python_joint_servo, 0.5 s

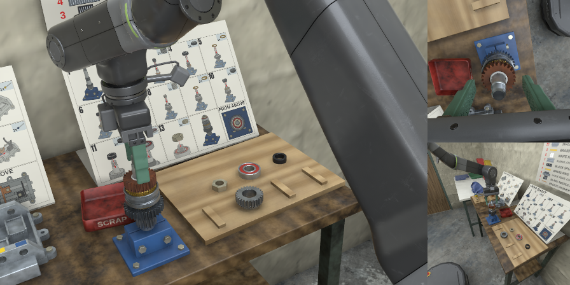R joints -14 51 60 0 69 -65, 677 86 183, 0 0 -100, -98 19 0, 68. Torso joints 512. Camera 4 316 614, 76 -42 -50, -52 -85 -6
arm.servo_j([-0.243, 0.884, 1.054, 0.000, 1.206, -1.132])
arm.gripper.move(0.068)
torso.move(0.512)

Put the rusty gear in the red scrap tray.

arm.servo_j([-0.243, 0.912, 1.073, 0.001, 1.157, -1.133])
